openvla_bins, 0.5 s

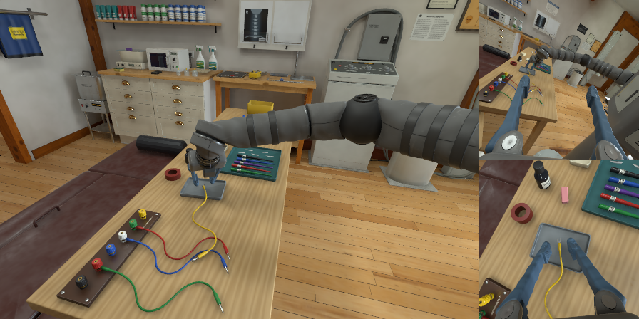R -117 65 769, -19 47 86, 95 -12 27, 36. L -139 135 131, 38 -37 84, 90 -5 -43, 124. Camera 484, 3 -87 -48

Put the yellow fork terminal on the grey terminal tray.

149 94 69 128 97 110 144 128 128 128 128 128 128 255
